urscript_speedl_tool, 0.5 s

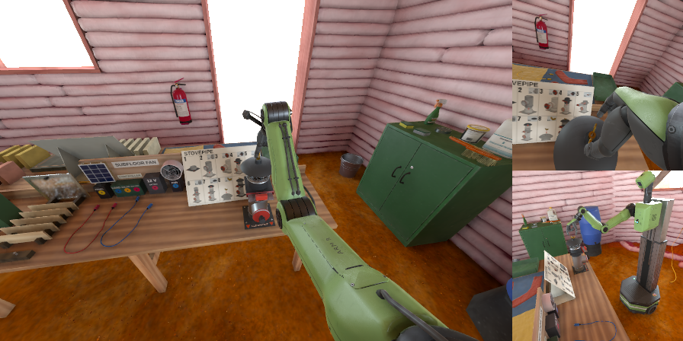R 11 337 607, -29 95 7, 27 1 96, 37, tips 15 11 125, 15 82 126, 6 44 74, -10 40 65. Base. Head -18 36. Camera 732, 0 59 81, 100 0 0

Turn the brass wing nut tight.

speedl(in_tool([0.006, 0.000, -0.019, 0.00, 0.00, 0.00]), a=5)
rq_move(156)
set_thumb([0.002, -0.002, 0.001])
set_index([0.002, -0.004, 0.000])
set_middle([-0.001, 0.000, -0.002])
set_ring([-0.001, 0.000, 0.004])
set_base([0.000, 0.000, 0.000])
set_head([0.00, 0.00])
